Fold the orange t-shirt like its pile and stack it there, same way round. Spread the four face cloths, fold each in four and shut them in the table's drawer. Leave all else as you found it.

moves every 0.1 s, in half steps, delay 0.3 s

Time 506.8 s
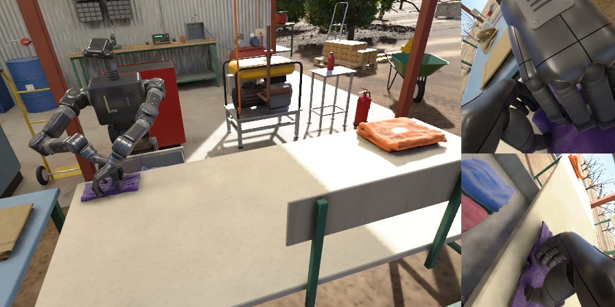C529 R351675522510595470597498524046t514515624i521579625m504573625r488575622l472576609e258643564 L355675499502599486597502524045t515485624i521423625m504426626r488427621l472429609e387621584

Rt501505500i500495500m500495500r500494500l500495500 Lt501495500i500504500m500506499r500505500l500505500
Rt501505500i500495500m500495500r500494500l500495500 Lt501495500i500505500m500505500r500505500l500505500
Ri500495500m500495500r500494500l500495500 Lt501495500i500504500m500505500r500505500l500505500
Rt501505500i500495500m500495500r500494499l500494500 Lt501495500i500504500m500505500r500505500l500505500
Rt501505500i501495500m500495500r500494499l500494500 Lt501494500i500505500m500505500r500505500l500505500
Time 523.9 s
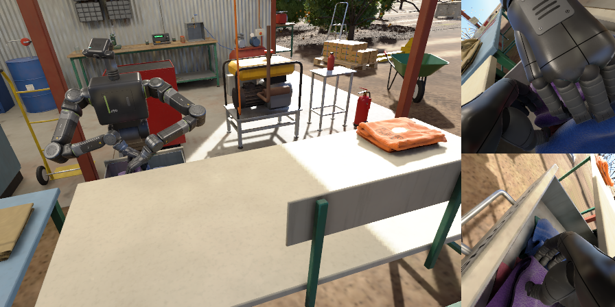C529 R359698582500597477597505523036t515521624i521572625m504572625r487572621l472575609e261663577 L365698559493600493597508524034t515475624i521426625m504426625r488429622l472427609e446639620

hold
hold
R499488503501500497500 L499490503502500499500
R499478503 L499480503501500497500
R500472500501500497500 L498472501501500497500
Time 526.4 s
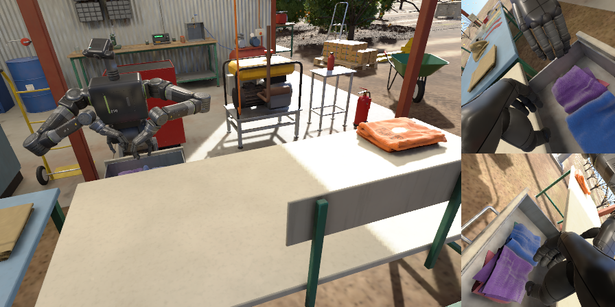C529 R343664576507597479597498524035t515522624i521572625m504572625r487572621l472575609e246645570 L381664558499600494597502524035t515478624i521428625m504428625r488428622l472426609e454622623

B497500500
B488500500
B475501500
L498494508499500498500 B461501500
B450502500
B442502499
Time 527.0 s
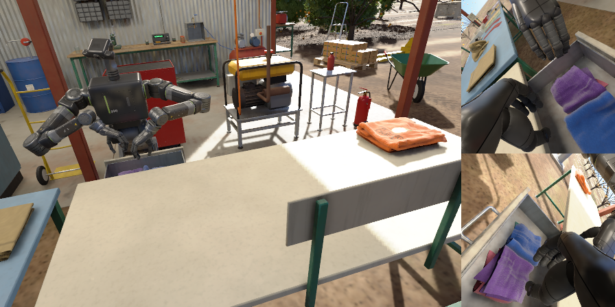C529 R343665578507598479597498523035t515522624i521572625m504572625r487572621l472575609e245645574 L380665560499600495597502524035t515478624i521428625m504428625r488428622l472426609e453622628

B437502499
B436502499
B437502500
B441501500
R500498500 B448501500
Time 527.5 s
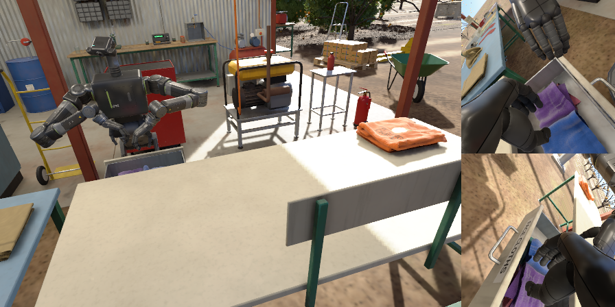C529 R336664604507597479597498523035t515522624i521572625m504572625r487572621l472575609e239645597 L374664586500600494597502524035t515478624i521428625m504428625r488428622l472426609e448622651

B459501500
B471501500
B485501500
hold
hold
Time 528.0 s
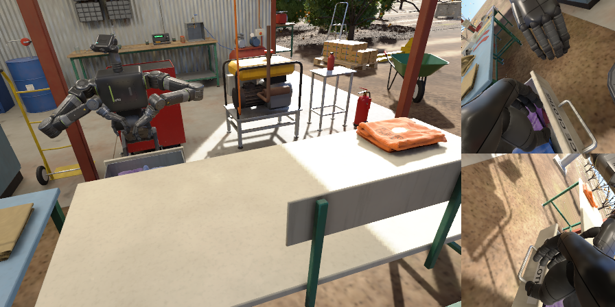C529 R329664634507597478597498523035t515522624i521572625m504572625r487572621l472575609e231645628 L367664616500600494597502524035t515478624i521428625m504428625r488428622l472426609e440622681

hold
hold
hold
hold
hold
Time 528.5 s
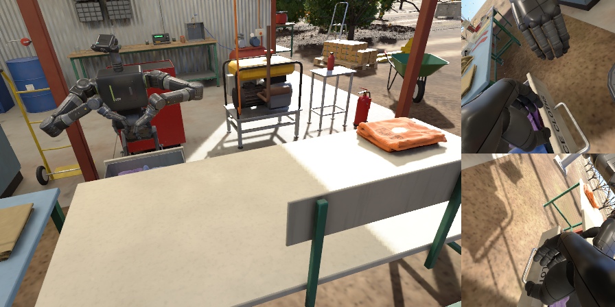C529 R329664635507598479597498523035t515522624i521572625m504572625r487572621l472575609e231645629 L367664617500600495597502524035t515478624i521428625m504428625r488428622l472426609e440622682

hold
hold
hold
R487496498500502500500t500497500i500503500m500503500r500503500l500503500 L500500504497488506500t500498500i500503500m500502500r500503500l500502500
R475494493502506499500t500491500i500509500m500509500r500509500l500507500 L501504509493476511500t500496500i500505500m500504500r500505500l500504500
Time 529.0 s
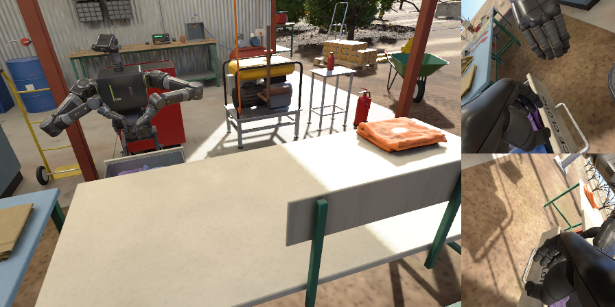C529 R329664635507597479597498523035t515522624i521572625m504572625r487572621l472575609e231645629 L367664617500600495597502524035t515478624i521428625m504428625r488428622l472426609e440622682

R467494491503508501500t500487500i500513500m500513500r500513500l500512500 L502506511490468515500i500505500m500504500r500505500l500505500
R468494493503508501500t500489500 L501506509491468517500t500497500i500505500m500504500r500505500l500505500
R469494490500506500500 L502506508491468517500t500497500i500505500m500504500r500505500l500505500
R469494490502506499500l500502500 L502506508491468517500i500505500m500504500r500505500l500506500
R469494490503506501500 L501506509490470515500t500497500i500505500m500504500r500505500l501506500
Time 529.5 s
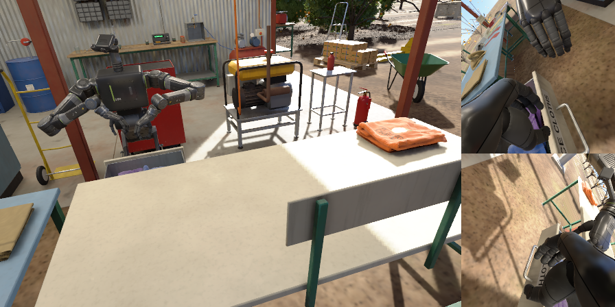C529 R324664634506598480598498520055t515512624i521582625m504582625r487583622l472584609e226644631 L367665618494599489592510538027t515475624i521433625m504431625r488433622l472430610e444624690

R467494491503508501500 L502508511491470517500t500497500i500505500m500504500r500505500l501506500
R469494490501508502500 L502508511491468517500t500497500i500505500m500504500r500505500l500506500
R469494490500508500500 L502506511493468516500t500496500i500505500m500504500r500505500l500506500
R469494490502506499500 L499506510492468514500i500506500m500504500r500505500l500506500
R467492491503506501500 L499506510490470515500t500496500i500506500m500504500r500505500l500506500
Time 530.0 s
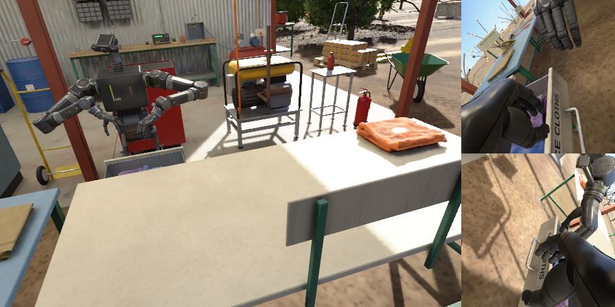C529 R316663631504598481599498514062t515508624i521585625m504585625r487586621l472588609e217641635 L367667620484596479576526560017t515471624i521440626m504437625r488440622l473439610e447626701

R467494491503508501500 L499508510490470515500t500496500i500506499m500504500r500505500
R469494490503508501500 L499510510490468515500t500496500m500504500
R471494489502508499500 L498512508488468511500t500496500i500502500m500505500
R472494488500508500500 L497516506486470508500t500496500m500505500
R472496488501508502500 L497518506484470505500t500496500m500504500e478562526
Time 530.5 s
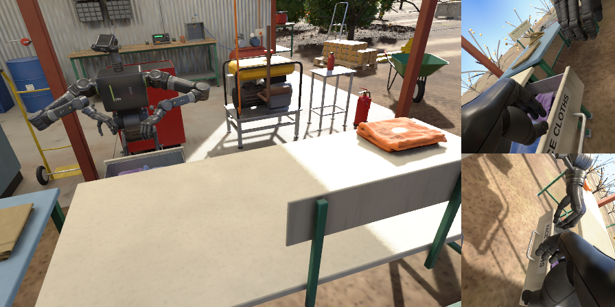C529 R310661629503598482600498508062t515508624i521585625m504585625r487586621l472588609e211638639 L367669621479592468556538574006t515466624i521448626m504443625r488447622l472447610e448632708

R472496488503508501500 L497520506483468503500t500496500e471566526
R472496488503508501500 L496520505483468503500t500496500
R472494488502508499500 L496520505483468503500t500496499i500503499m500501500
R472494488500508500500 L496520505483468503500t502482493i499511496m501505498
R471494486500508500500 L497520506483468503500t502477490i499514494m501506497
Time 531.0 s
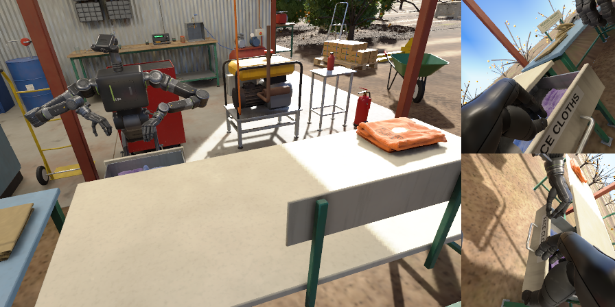C529 R302661626502599484600498501063t515508624i521585625m504585625r487586621l472588609e204634644 L366673623483586453532550580000t515461624i521449626m504449625r488449622l472448610e443646715

R474496487503508501500 L496520505483468503500t501487495i499509496m500503498
R474496487503508501500 L498520504483468503500t501497499i499504498m499500500
R474496487502510499500 L496520505483470503500t500500499i499502499
R475496489500508500500 L498522504483470503500e436554525
R484496493500506500500 L497524499487476501500t500499499m501500500
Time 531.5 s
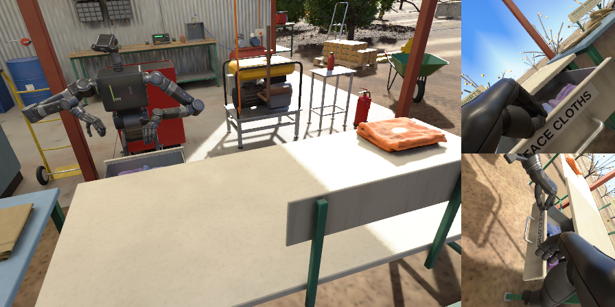C529 R296660623501599485600498494063t515508624i521585625m504585625r487586621l472588609e198629649 L366678623496578438509562578000t515456623i522449626m504451624r488449622l472448610e431664723

L499530494488484500500
L499534491489490497500
L501536490489490497500
L501534490490490499500
R500498500 L501532490490490499500
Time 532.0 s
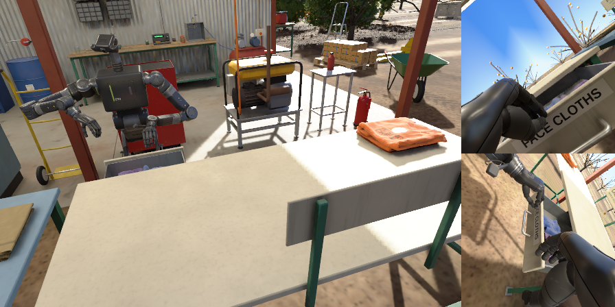C529 R291659620501599486599498489063t515508624i521585625m504585625r487586621l472588609e195626653 L365685623510570429491572569000t515459623i521449626m504451625r488449622l472448610e415677729

L501534490490490499500
L499532491490492499500
L500520496495494499500
hold
hold
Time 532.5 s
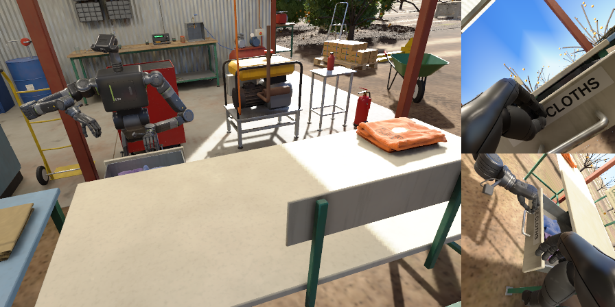C529 R291659620501599485599498489063t515508624i521585625m504585625r487586621l472588609e195626653 L365693620517563424486578561000t515459623i521449626m504451625r488449622l472448610e408682730

Lt501497500i500503499
hold
R503500501 L503500498
R504500500
L503500498
hold
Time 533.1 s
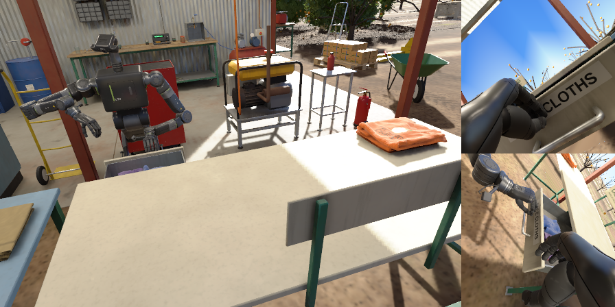C529 R291659620501599486599498489063t515508624i521585625m504585625r487586621l472588609e195626653 L365695620519561423486579560000t515459624i522449626m504451625r488449622l472448610e406682730

hold
hold
L503500494
L505500488
L507498484
L507498484e504498484
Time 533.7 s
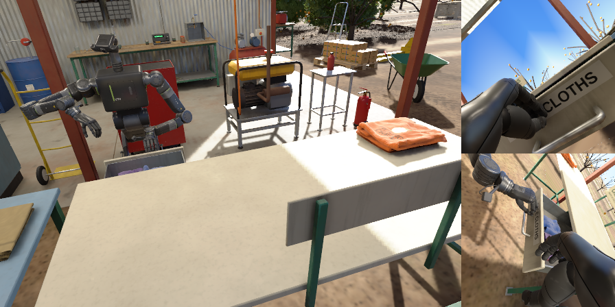C529 R291659620501599486599498489063t515508624i521585625m504585625r487586621l472588609e195626653 L366695619519561423486579560000t515458624i522449626m504450625r488449622l472448610e407682730

L504498484
L504500484
L504498484
L507498484
L505498485
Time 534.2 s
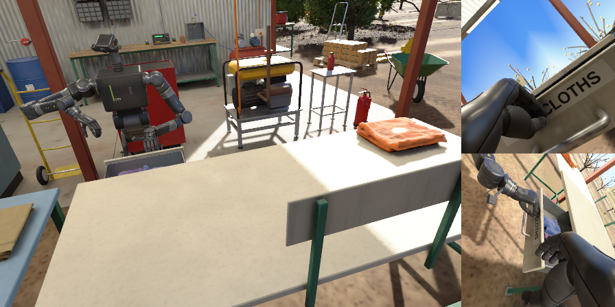C529 R291659620501599486599498489063t515508624i521585625m504585625r487586621l472588609e195626653 L367695615519562423486579560000t515458624i522449626m504450625r488449622l472448610e407682726

L507500484t500498499
L508500477
L511502471
L511502466
L512504465i500499500
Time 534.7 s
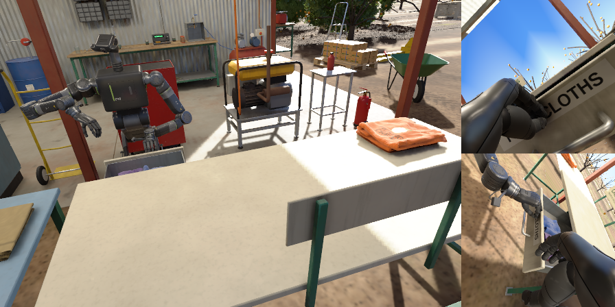C529 R291659621501599485599498489063t515508624i521585625m504585625r487586621l472588609e195626653 L367695612519561423486579560000t515461624i521451625m505454623r488449622l472448610e406682724

L512504468
L512504468t500496498
L513502462
L515502454t500497499
L517502449e500496461
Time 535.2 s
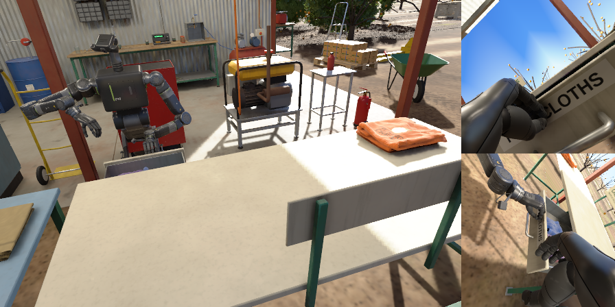C529 R291659620501599485599498489063t515508624i521585625m504585625r487586621l472588609e195626653 L369695607519561423486579559000t515461624i521451624m505454623r488449622l472448610e406683721

L516504447e500494461
L517504449e499494462
L515502450e495496464
L515502450e495496464
L517502449m499496502e495496464
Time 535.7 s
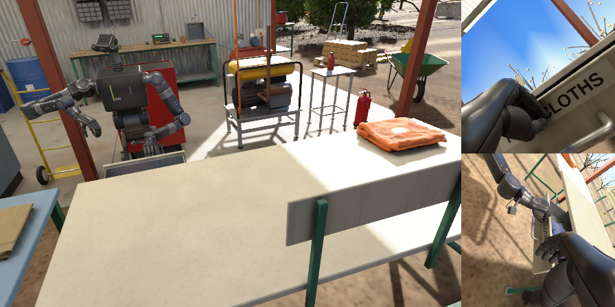C529 R291659620501599485599498489063t515508624i521585625m504585625r487586621l472588609e195626653 L371695597519561423486579559000t515461624i521452624m505455623r488449622l472448610e405682713

L517502449e495494464
L517502449e494494462
L517502449i501498501e495492464
L517502449
L517502449
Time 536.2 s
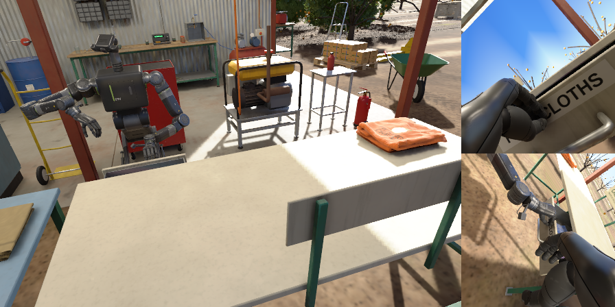C529 R291659620501599485599498489063t515508624i521585625m504585625r487586621l472588609e195626653 L374695587519561423486579559000t515461624i521452624m504455623r488449622l472448610e404681706

L517502449
L517502449
L518502451
L518502451t500497499
L518502451
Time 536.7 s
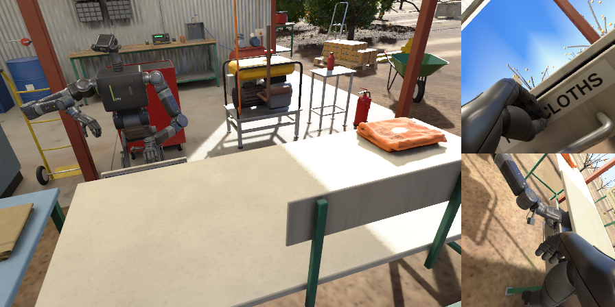C529 R291659620501599485599498489063t515508624i521585625m504585625r487586621l472588609e195626653 L376695578519561423486579560000t515461624i522452624m504455623r488449622l472448610e403680699

L517502449
L516502452
L514502460e494484466
L512502468
L510502473m500496502
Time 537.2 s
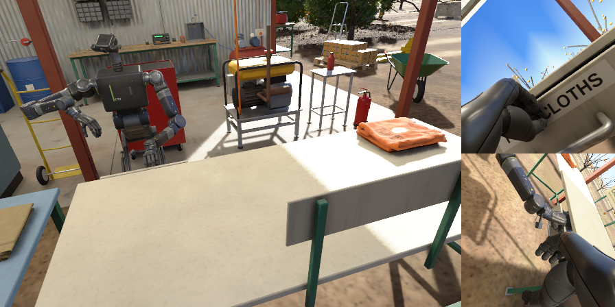C529 R291659620501599485599498489063t515508624i521585625m504585625r487586621l472588609e195626653 L379695567519561423486579560000t515462624i522452624m504455623r488449622l472448610e400677690

L510502473
L510502473
L510502473i500497501
L510502473
L508502474
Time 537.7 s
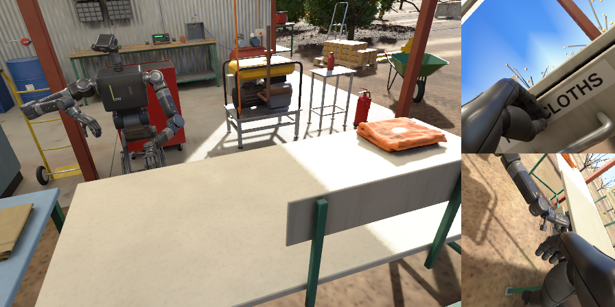C529 R291659620501599485599498489063t515508624i521585625m504585625r487586621l472588609e195626653 L381695562519561423486579560000t515462624i522452624m504455623r488449622l472448610e399675686

L507502480
hold
hold
hold
L506502487
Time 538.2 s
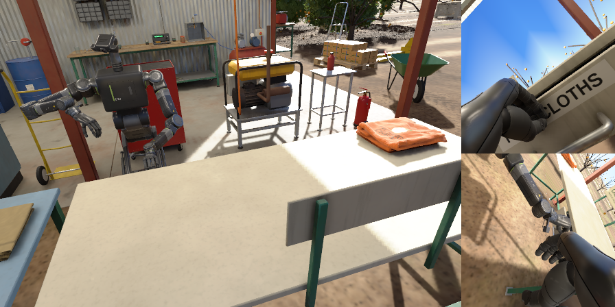C529 R291659620501599485599498489063t515508624i521585625m504585625r487586621l472588609e195626653 L382695559519561423486579560000t515461624i521452624m504455623r488449622l472448610e397674683

L508502482
L509502479
L509502479
L509502479
L509502479
L509502479t500498498
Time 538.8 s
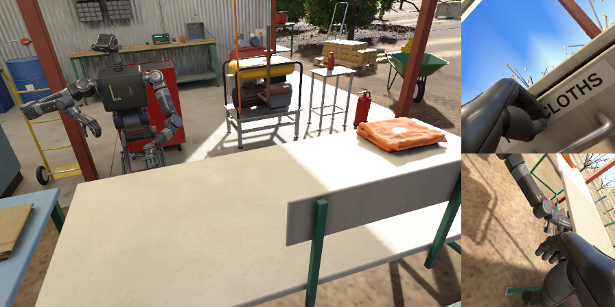C529 R291659620501599485599498489063t515508624i521585625m504585625r487586621l472588609e195626653 L382695556519561423486579559000t515461624i521452624m504455623r488449622l472448610e397673681

L509502479
L509502479
L507502480
L507502484
hold
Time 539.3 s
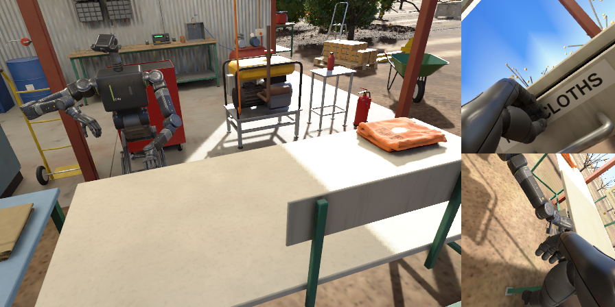C529 R291659620501599485599498489063t515508624i521585625m504585625r487586621l472588609e195626653 L383695553519561423486579559000t515462623i521452624m504455623r488449622l472448610e396672679

hold
Lt499497500
hold
L504502491
L505502488
L506502487
L506502487
L505502488
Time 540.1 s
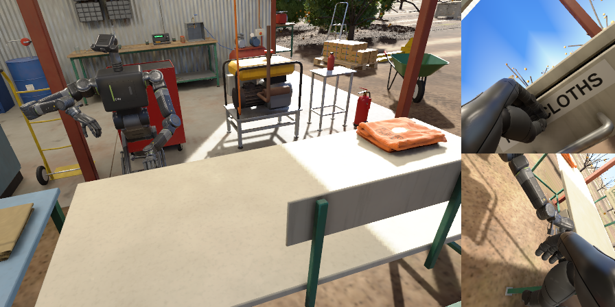C529 R291659620501599485599498489063t515508624i521585625m504585625r487586621l472588609e195626653 L383695552519561423486579559000t514462624i521452624m504455623r488449622l472448610e395671677

hold
hold
hold
L504502491
L506502490
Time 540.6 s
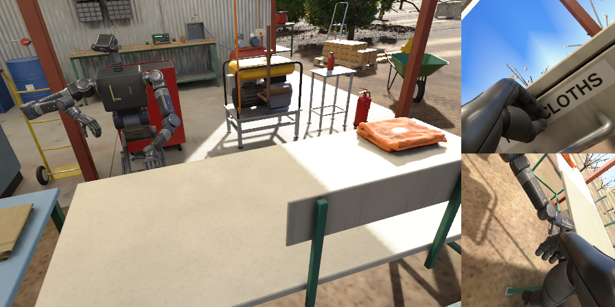C529 R291659620501599485599498489063t515508624i521585625m504585625r487586621l472588609e195626653 L384695550519561423486579559000t514462624i521452624m504455623r488449622l472448610e394670676

L505502488
L505502488
hold
L504502491i500498501
hold
hold
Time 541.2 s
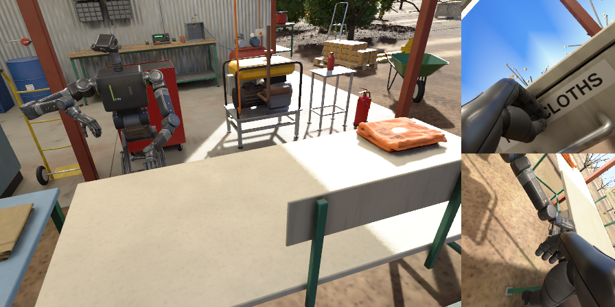C529 R291659620501599485599498489063t515508624i521585625m504585625r487586621l472588609e195626653 L384695549519561423486579559000t514462624i521452624m504455623r488449622l472448610e394670675

hold
L504502491
L505502488
L506502487
L505502485i501497501
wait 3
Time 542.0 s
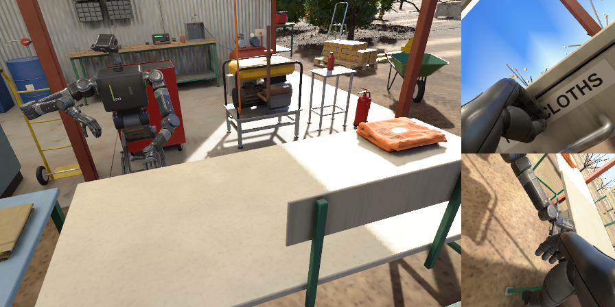C529 R291659620501599485599498489063t515508624i521585625m504585625r487586621l472588609e195626653 L384694549519561423486579559000t514462624i521453624m504456622r488450621l472448610e394669674

L505504485m499494503
L506504483
L508504482
L507504480m499493503
Li501495502
Lt500496498i501494502m499492504
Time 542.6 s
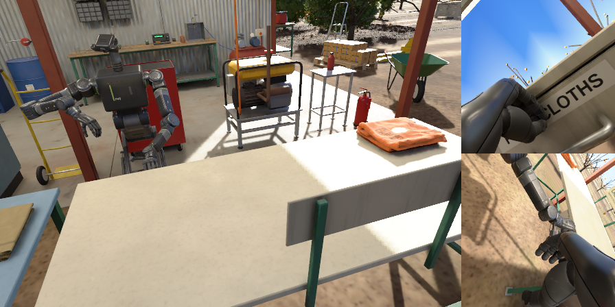C529 R291659621501599485599498489063t515508624i521585625m504585625r487586621l472588609e195626653 L384694549520561423486579559000t514463624i521454623m504458621r488452621l472448610e393669674

hold
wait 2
Rt500495500i500505500m500505500r500505500l500504499 L506502494t500501500i502489504m498486506r499492503l499495501
Rt500490500i500511500m500511500r500511500l500509497 L503500505t499521503i502469506m497465509r497474506l496479502
Rt500485500i500515500m500515500r500515500l500512495 L502496515t499544501i504450504m496445507r498457505l498458497
Rt500484499i500515499m500516500r500513500l500511495 L502488520t500544499i501444499m498442503r498452501l501457493
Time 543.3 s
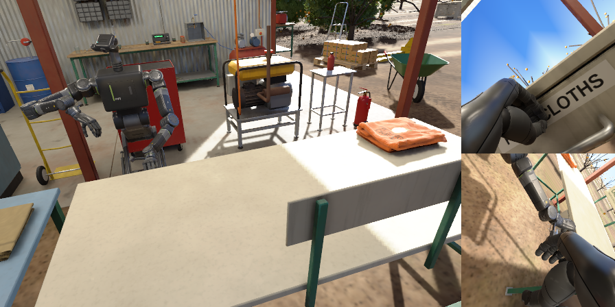C529 R291659621501599485599498489064t515507624i521586625m504586625r487587621l472589609e195626653 L384694549520561423485579559000t514464623i521454623m504457621r488451621l472447610e393669674

Rl500508496 L503478517t501532495i501451496m499447498r498453496
Rr500506500 L505480513t501521495i500454490m501456495r500460493l503487494
Ri500501500 L505478509t501507498i499457485m503464493r502470492l501495497e519500510
L505474513t500501500i498468486m504467491r503472491
L506452527500500500500i497472486m504471491r503476491
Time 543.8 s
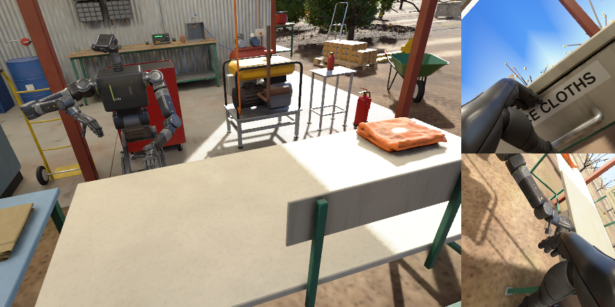C529 R291659621501599485599498489096t515488623i521605624m504606625r487604622l472604603e195626653 L382695556519562424485579560090t514513623i522407628m503407627r486405624l471399604e396674681

L506428543500500500500i497476487m503474491r501480492
L506442554505500501500i499494497m501482494r500492496
L502462559508502502500i501511506m498508504r498511505
L502460559508502502500t501499500i501516508m497518507r498515507e547492533
L503458561508500502500m498519507r499514506e548488530
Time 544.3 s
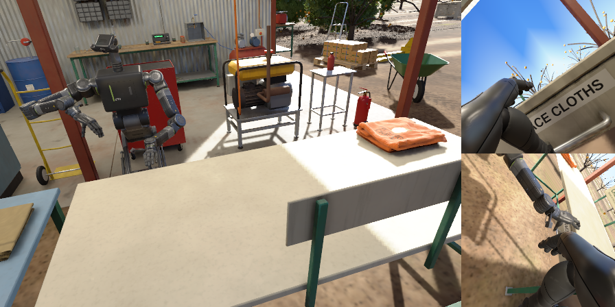C529 R291659620501599485599498489096t515488623i521605624m504606625r487607622l472604602e195626653 L383688563519564425485577562096t514514622i520377616m507374618r489377614l472398604e401674686

L503456561508500502500i501507503
L503458561510500501500r500503501
L506458554510500501500
L508460551510500501500
L512462549509500504500
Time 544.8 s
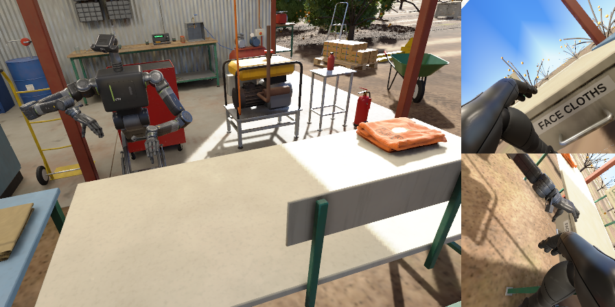C529 R291659620501599486599498489096t515488623i521605624m504606625r487607622l472604602e195626653 L383679578517569430483572567096t515512623i521393624m504393625r488393621l472398604e412673694

L512462549509500504500
L512460549511500503500
L509462548510500501500e534476511
L509462548510500501500
L510462550510500501500l500498499
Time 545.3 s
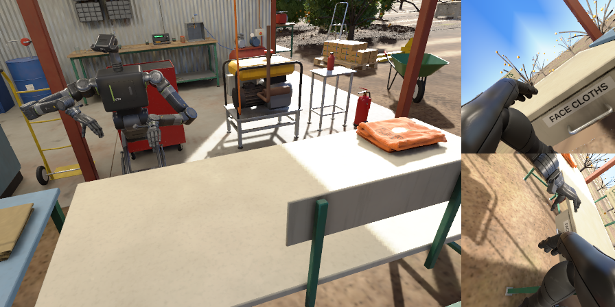C529 R291659620501599486599498489096t515488623i521605624m504606625r487607622l472604602e195626653 L385670590515575436482566573096t515513623i521394624m504393625r488393621l472398603e420669700

L512462549511500503500
L510466545508500502500
L505476529505500501500
L503490512
hold
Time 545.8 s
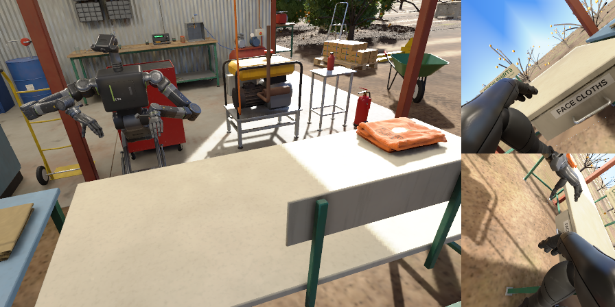C529 R291659620501599486599498489096t515488623i521605624m504606625r487607622l472604602e195626653 L387661603514581443481559578096t515513623i521394624m504393625r488393621l472396602e428664703

hold
L501498502
hold
hold
R499498503
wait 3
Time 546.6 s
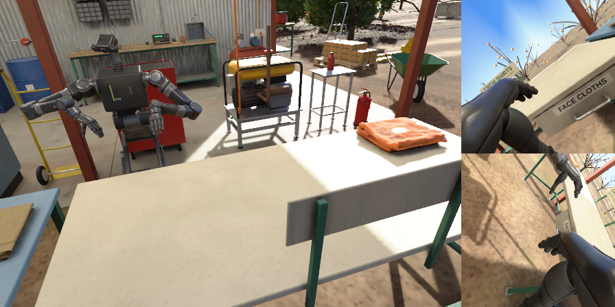C529 R291659620500599486599498489096t515488623i521605624m504606625r487607622l472604602e195626653 L387659605514582444481558579096t515513623i521394624m504393625r488393621l472396602e429662704

hold
hold
hold
hold
hold
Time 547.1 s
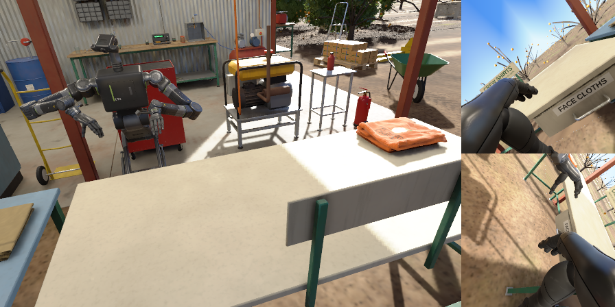C529 R291659620501599486599498489096t515488623i521605624m504606625r487607622l472604602e195626653 L387659605514582444481558579096t515513623i521394624m504393625r488393621l472396602e429662704

hold
hold
hold
hold
hold
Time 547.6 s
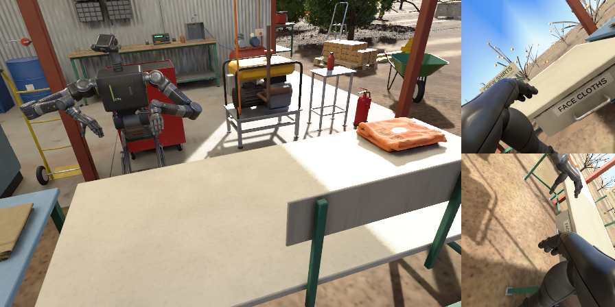C529 R291659620500599486599498489096t515488623i521605624m504606625r487607622l472604602e195626653 L387659605514582444481558579096t515513623i521394624m504393625r488393621l472396602e429662704

done
